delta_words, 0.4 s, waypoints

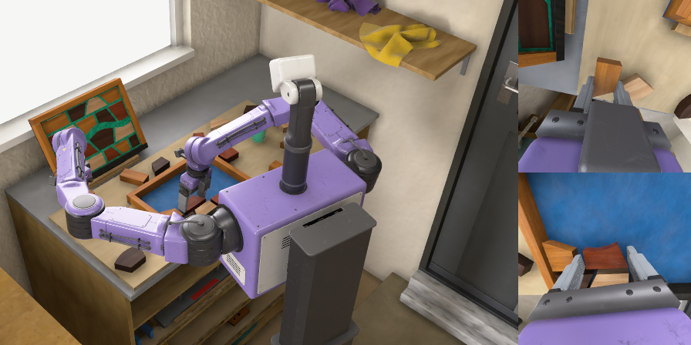R -137 1407 1480, -14 99 3, 59 6 81, 77. L -473 1377 1446, 0 100 0, 80 0 -60, 38. Base. Camera 1457, 3 65 76, 100 -5 0

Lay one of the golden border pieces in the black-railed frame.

R right 4 up 4 near 4 tipnear 7 ccw 7 tipright 5 L up 3 tipaway 0 close 3 B500500500
